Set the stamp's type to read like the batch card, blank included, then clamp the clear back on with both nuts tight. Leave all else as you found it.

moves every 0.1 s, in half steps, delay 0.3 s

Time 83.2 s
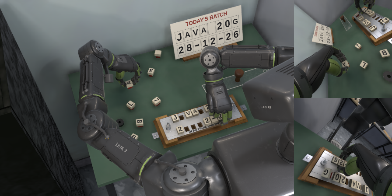C554 R550766426500600500525500403033t515521625i524569626m506569626r490541558l478541553e612709434 L475757454499600501404499471020t515471625i523436625m507435625r490459558l479460553e458706377

R467436574500578500500r500500502l500500502e507466510 L572500452500570500500
R465460580500586500500e508476507 L572500452497570500500r499499499
R463484582503588500500e507490502 L572498452497570500500
R463498582503588500500l501500501e506496501 L570498453498568501500
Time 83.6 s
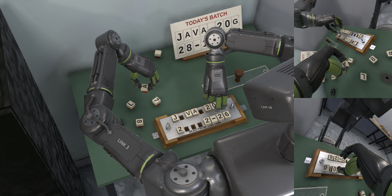C554 R545751437500600500486500401037t515521625i524573625m506573626r490541565l478540557e615702437 L490753444499600501403499523020t515471625i523436625m507435625r490458556l478459551e461705380

R463500582503588500500 L569498452500568500500e526486525
R465502580503586500500 L567502453500566500500e523470528
R466500575503580500500l500499501 L562508457500562500500e527466530
R473504557503562500500 L550526466498548501500e532490524
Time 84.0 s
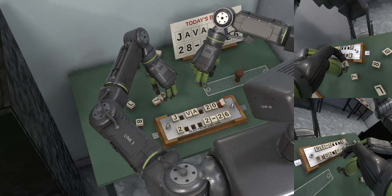C554 R538747454500600500434500425038t515520625i524573625m506573626r490540566l478540559e616700437 L503753435500600500423499564020t515471625i523436625m507435625r490457556l478459551e466706384

R481508539503544500500 L532540476498534501500e531512515
R490510517503524500500 L515544487500518500500e520518507
R495508504 L505536494
L500520497
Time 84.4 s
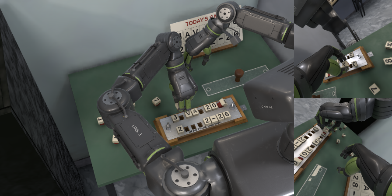C554 R530748471500600499403500477038t515520625i524573625m506573626r490540566l479539560e615699437 L517757426499600500462500593020t515471625i523436625m507435625r490457556l478459551e473702389

hold
hold
L500498497
hold
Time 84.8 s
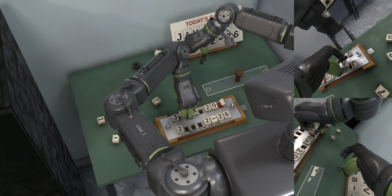C554 R529749473500600500401500484038t515520625i524573625m506573626r490540566l479539560e615699437 L518764425500600500467500594020t515471625i523436625m507435625r490457556l478459551e474704389

hold
hold
hold
L499498498
R499498496
L499498498
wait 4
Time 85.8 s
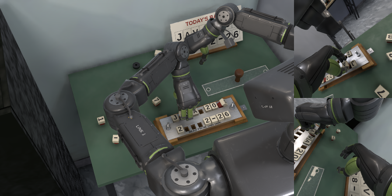C554 R529749472500600500401500484038t515520625i524573625m506573626r490540566l479539560e615699437 L518764425500600500467500594020t515471625i523436625m507435625r490457556l478459551e474704389

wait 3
L497498500
L496500501
L497500502
L497502502
L498504501
L499510498
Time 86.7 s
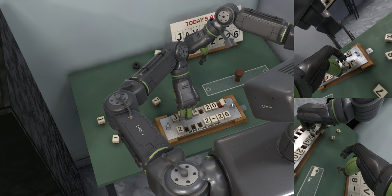C554 R529749472500600500401500484038t515520625i524573625m506573626r490540566l479539560e615699437 L517765426500600500467500594020t515471625i523436625m507435625r490457556l478459551e474704389

L500514497
L500516497t500488497i500505499m499506498
L500514497
L500508497
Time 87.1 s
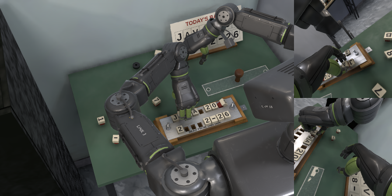C554 R529749472500600500401500484038t515520625i524573625m506573626r490540566l479539560e615699437 L517767426500600500467500594020t515471625i523436625m507435625r490457556l478459551e474705390

L499502498
hold
hold
L500498497t500491497i500504499m500504498
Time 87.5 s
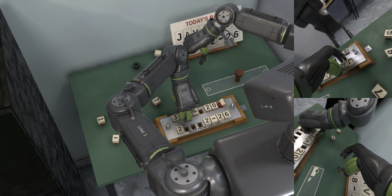C554 R529749472500600500401500484038t515520625i524573625m506573626r490540566l479539560e615699437 L517769426500600500467500594020t515471625i524436625m506435625r490457556l478459551e475707389

Lt500497500i500501500m500502500
Lt500501500i500499500m500499500
Lt500503500i500497500m500497500
Lt500505500i500495500m500495500
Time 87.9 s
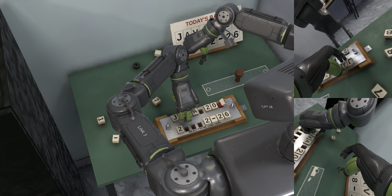C554 R529749472500600500401500484038t515520625i524573625m506573626r490540566l479539560e615699437 L517770426500600500467500594021t515471624i524436625m506435625r490457556l478459551e475707389

Lt500505500i500495500m500495500r500500503l500500503
Lt500503500m500497500r500501504l500501503
Lr500502507l501502506
Lr500501504l501501504
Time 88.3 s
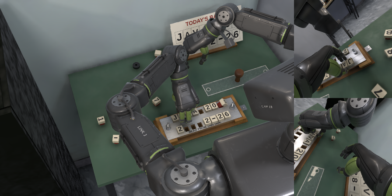C554 R529749472500600500401500484038t515520625i524573625m506573626r490540566l479539560e615699437 L517770426500600500467500594029t515475625i524432626m506431626r490457556l478459551e475707389

Lr500499504l500500503
Rt500502500m500499500 L500496497t500499500r500500502l500500502
R495498494t500501500i500499500 L500486497r500500502
R485498483500502500500 L500472497500498500500
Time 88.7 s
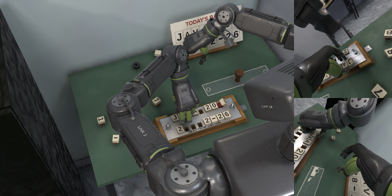C554 R529749472500600500401500484038t515520625i524573625m506573626r490540566l479539560e615699437 L517770426500600500467500594033t515477625i524429626m506429626r490459563l478460557e475707389

R466498463 L497446490500490500500r500501501l501500501
R447496445 L492424476499478498500t500503500i499497500m500497500r500501501e457472482
R430496428502502499500 L484418455499458498500e428468459
R418496419503504500500 L475426436500438500500i500498500m500498500r500500501
